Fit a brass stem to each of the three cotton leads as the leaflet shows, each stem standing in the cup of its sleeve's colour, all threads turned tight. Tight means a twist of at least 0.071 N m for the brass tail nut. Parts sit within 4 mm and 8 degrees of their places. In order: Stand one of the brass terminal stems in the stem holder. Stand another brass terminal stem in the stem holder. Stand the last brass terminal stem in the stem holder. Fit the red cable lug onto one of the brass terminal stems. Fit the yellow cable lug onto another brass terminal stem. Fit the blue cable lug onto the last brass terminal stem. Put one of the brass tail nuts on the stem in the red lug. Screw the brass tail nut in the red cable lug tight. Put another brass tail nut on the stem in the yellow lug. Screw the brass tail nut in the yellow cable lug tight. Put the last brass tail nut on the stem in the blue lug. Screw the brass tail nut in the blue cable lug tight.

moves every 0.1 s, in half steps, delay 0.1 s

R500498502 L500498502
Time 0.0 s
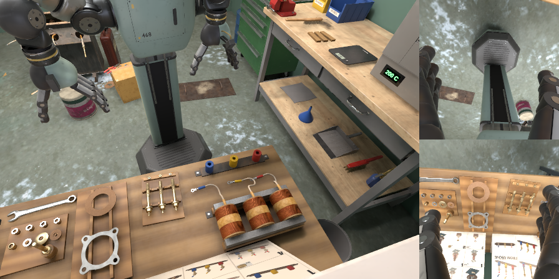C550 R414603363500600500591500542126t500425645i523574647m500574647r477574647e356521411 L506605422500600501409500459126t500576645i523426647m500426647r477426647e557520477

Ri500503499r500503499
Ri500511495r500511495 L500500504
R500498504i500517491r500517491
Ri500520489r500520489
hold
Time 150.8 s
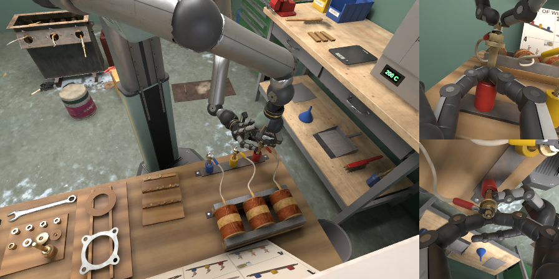C550 R553659386498600504409497542009t500485629i523602629m500512631r477600631e494546362 L551674389543481412410490458000t500507644i523407637m500494648r477407637e519621490

hold
hold
R496500500t500501500m500499500r500502498e502510500
R496502498t500504500m500496500e502514500
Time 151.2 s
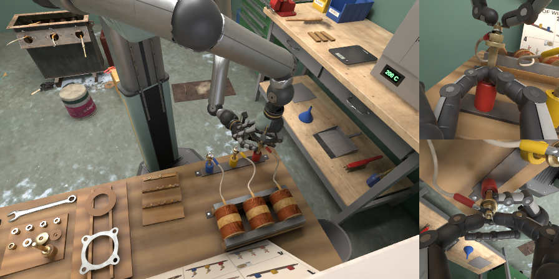C550 R553659386498600505406497535009t500485629i523602629m500512631r477600631e494545362 L551674389543481412410490458000t500507644i523407637m500494648r477407637e519621490

Rt500505500m500495500e502510502
R498500498498506500500m500495500
R496500500498530502500t500502498m500496497e498518502
R496500500498558502500t500507494i500498502m500487491r500500499
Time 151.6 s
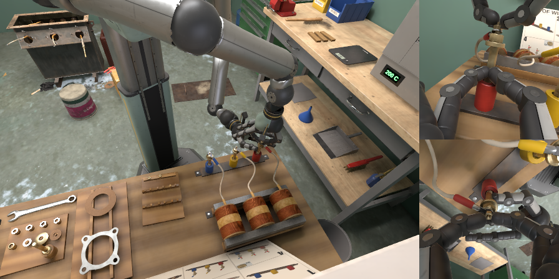C550 R553659386498600504408497539005t500487630i523602629m500510632r477600632e494547362 L551674389543481412410490458000t500507644i523407637m500494648r477407637e518621490

R498502500500586502500t500513490i500494505m500479484r500497502
R498500500498606502500t500515489m500477483r500494504
R496500500498614504500t500516489i500493505r500495504
R498500500498614504500i500494505r500497502e497524506
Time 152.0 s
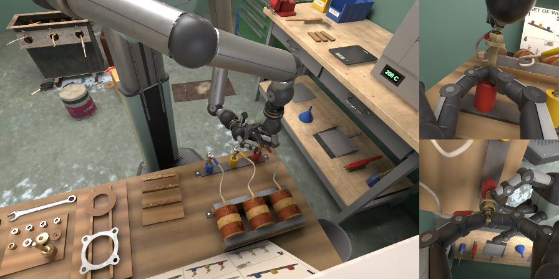C550 R553659386498600504453496588005t500487629i523597634m500510631r477592638e492553360 L551674388543481412410490458000t500507644i523407637m500494648r477407637e519622490

R498500500498614504500i500493505r500499501
R498500500498616502500i500493504r500499501
R496500500498618502500i500494504r500498501
R496502500498616504500i500494504r500498501
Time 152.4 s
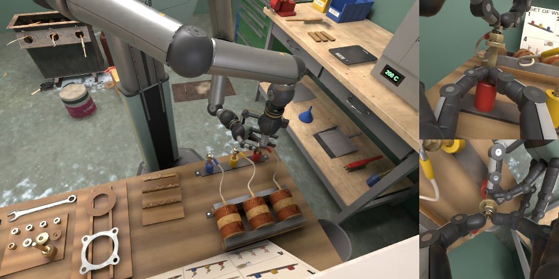C550 R553659386498600504538497592005t500487629i523589639m500510631r477590639e491559360 L551674388543481412410490458000t500507644i523407637m500494648r477407637e519621490

R498502500498614504500i500493504
R498500500498616502500i500495503
R496500500498618502500
R496502500498612502500i500498501
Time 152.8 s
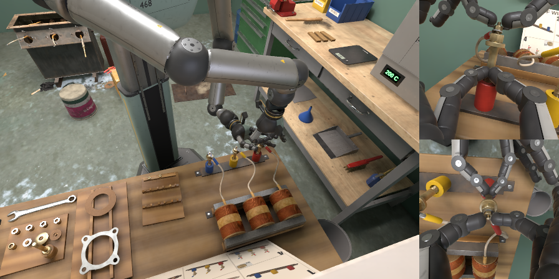C550 R553659385498600504595501530005t500487629i523583643m500510631r477584643e489565361 L551674388543481412410490458000t500507644i523407637m500494648r477407637e519621490

R498502502498572502500e501506508
R498500502500526502500
R498500502500504500500
hold
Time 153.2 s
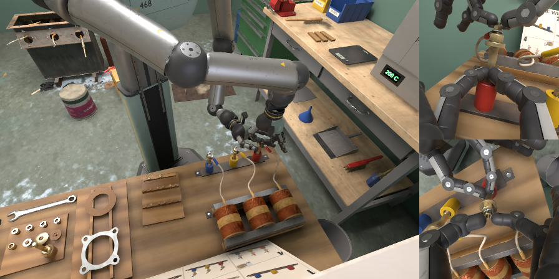C550 R553659385497600504599503486005t500487629i523581644m500510631r477584643e489567362 L551674389543481412410490458000t500507644i523407637m500494648r477407637e519621490

hold
Rt500513491i500499500m500481487
R498498502t500505497m500492496r500502499
Rt500499500i500501500m500499500r500501500e502490500
R498496502500494500500i500501500m500501500
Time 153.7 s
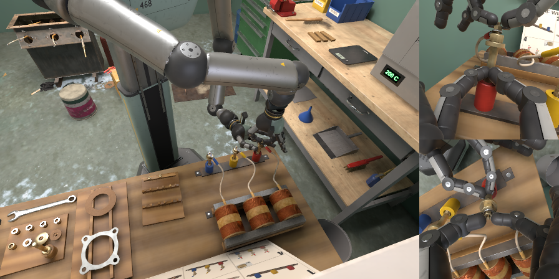C550 R553659385498600504599503486005t500487629i523580644m500510631r477584643e489567362 L551674389543481412410490458000t500507644i523407637m500494648r477407637e519621490

R498496502502470498500t500499500e508474495
R498496498502440498500t500498500m500502500
R496498496502412498500i500503498m500502500r500503498
R496498498504394496500t500499500i500511493r500510493
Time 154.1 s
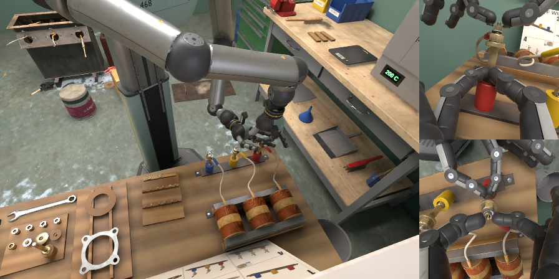C550 R553659386498600504598502518007t500486629i523582644m500511631r477585643e490563361 L551674389543481412410490458000t500507644i523407637m500494648r477407637e519621490

R498498498504386496500i500512492r500510493e510468499
R498498498502384496500i500513491r500510493
R498498500502384496500i500512491r500510492
R496498500502390498500i500509493r500508493
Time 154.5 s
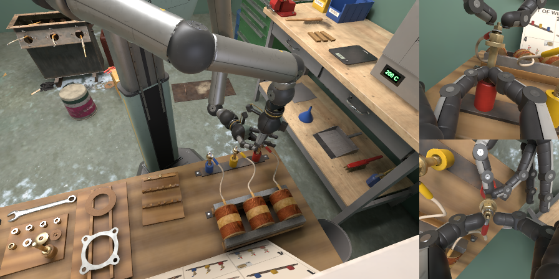C550 R553659386498600504551497586009t500485629i523594636m500512631r477595635e492557360 L551674389543481412410490458000t500507644i523407637m500494648r477407637e519622490

R496498498502386498500i500506495r500506495
R496498496504384496500i500503497
R496498498504384496500
R498498496502386496500
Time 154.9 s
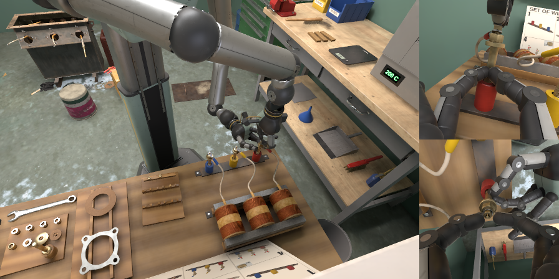C550 R553659386498600504467495594009t500485629i523601630m500512631r477603629e493551361 L551674388543481412410490458000t500507644i523407637m500494648r477407637e519622490

R498500498502384496500e507480509
R498502498502390498500i500501500e501496508
R496502498502428498500
R496500498502470500500
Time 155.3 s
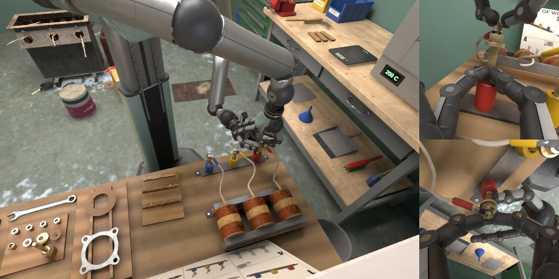C550 R553659386498600504409496540009t500485629i523603629m500512631r477603629e494546362 L551674389543481412410490458000t500507644i523407637m500494648r477407637e519621490

hold
hold
R498500500500502498500t500501500m500498500e500508498
R498502500t500505500m500495500e494514495
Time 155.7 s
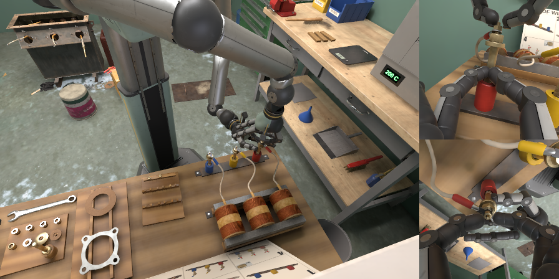C550 R553659386498600504406496535009t500485629i523603629m500512631r477603629e494546362 L551674389543481412410490458000t500507644i523407637m500494648r477407637e519621490

R498502498m500494500
R498500496500504500500t500500499m500494500
R498500498500528500500t500502498m500494496e498516498
R498502498498558502500t500503497i500498502r500498501
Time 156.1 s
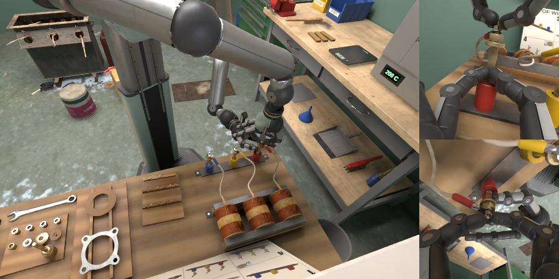C550 R553659386498600504408497538005t500487630i523603629m500509632r477603629e494548361 L551674389543481412410490458000t500507644i523407637m500494648r477407637e519621490

R498502498498588502500i500497503r500497502
R498500500498608502500t500504498m500494496r500497503
R498500498498612502500t500505498i500497503m500493497r500495504
R498500498498610504500t500506497i500497502m500493496e494524504
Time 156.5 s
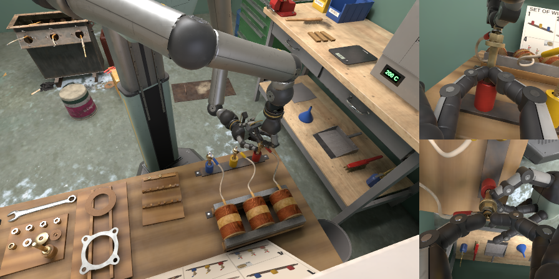C550 R553660386499600504453496588004t500487629i523600631m500509630r477600631e492554360 L551674388543481412410490458000t500507644i523407637m500494648r477407637e519621490

R498500498498614504500i500497502m500492496r500495504
R498500500498616502500t500506497m500490495r500495503
R496500500498616502500t500507496i500501499m500490494r500496503
R496500500500616502500
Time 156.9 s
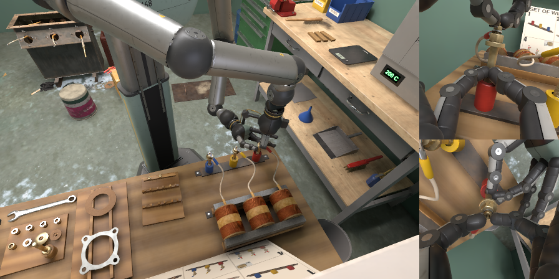C550 R554659386499600504537497593004t500487629i523593637m500509631r477593636e491560360 L551674388543481412410490458000t500507644i523407637m500494648r477407637e519622490

R496502500500618504500t500508495i500503498m500488493r500497502
R498502500498616504500
R498500502498616502500t500509495i500502498m500487492r500497502
R496500502498612502500e494516504
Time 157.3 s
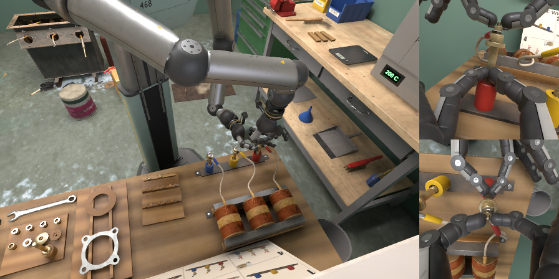C550 R554660385498600504595501530004t500487629i523595636m500509631r477590638e489566361 L551674389543481412410490458000t500507644i523407637m500494648r477407637e519621490

R496502502500572502500t500510494i500499500m500485491r500497502
R498500502500526500500i500496503m500484490
Rt500511493i500494504r500497502
Ri500493504m500483489
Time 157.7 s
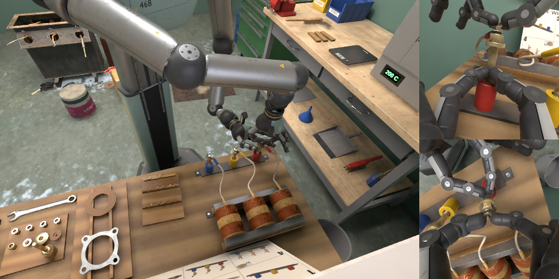C550 R553660385498600504599502486004t500487629i523593637m500509631r477588640e488568361 L551674389543481412410490458000t500507644i523407637m500494648r477407637e519621490

Ri500497502m500484489r500498501
Rt500505497i500501499m500492496r500499500
Rt500499500i500504498m500499500r500501499
R498498502m500501500e504490500
R498496502e506484498
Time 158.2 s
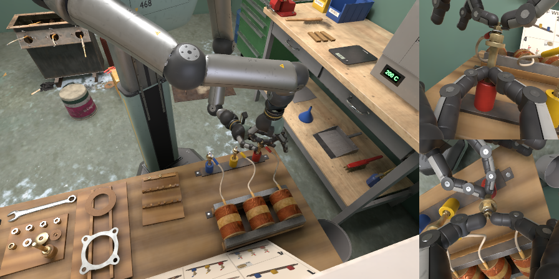C550 R553660385498600504599502486004t500487629i523589639m500509631r477586641e488568361 L551674389543481412410490458000t500507644i523407637m500494648r477407637e519621490

R498496500500478500500t500498500m500502500e506474498
R498496500502450498500t500497500m500502500
R498496498502420498500t500499500i500503498m500503500r500504498
R498498496502398496500i500507495r500509494e512472499
